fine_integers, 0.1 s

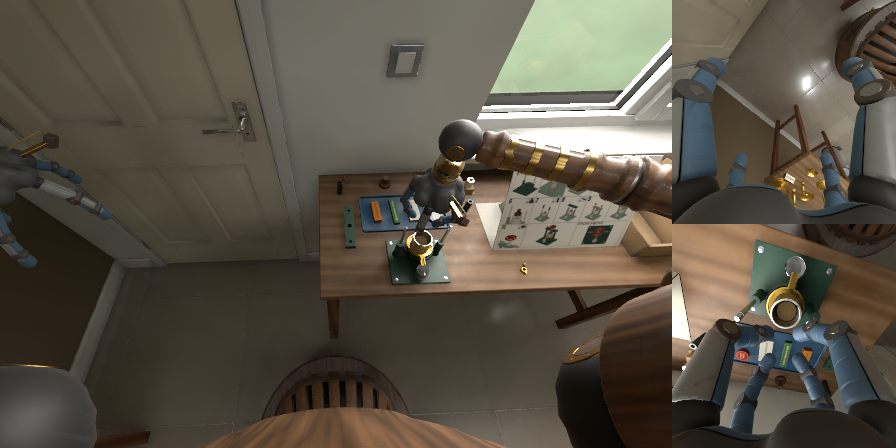R 547 -276 169, 1 0 -100, 51 86 0, 45, tips 0 -33 179, 31 0 178, 0 31 178, -31 0 178. L 499 609 316, 0 0 -100, 0 -100 0, 195, tips 0 110 179, 110 0 179, 0 -110 179, -110 0 179. Base. Camera 103 -3 854, 54 -3 -84, -5 -100 0
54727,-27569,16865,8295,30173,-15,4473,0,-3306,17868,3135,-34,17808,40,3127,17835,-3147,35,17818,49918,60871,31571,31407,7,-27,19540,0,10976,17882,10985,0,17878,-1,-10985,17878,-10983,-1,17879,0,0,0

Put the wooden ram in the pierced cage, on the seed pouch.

59692,-26515,17399,8815,29521,266,4499,0,-3263,17934,3180,-35,17899,40,3212,17925,-3191,35,17909,50024,60905,31501,31407,5,-20,19540,0,10976,17882,10985,0,17878,-1,-10985,17878,-10983,-1,17879,7,-15,-1
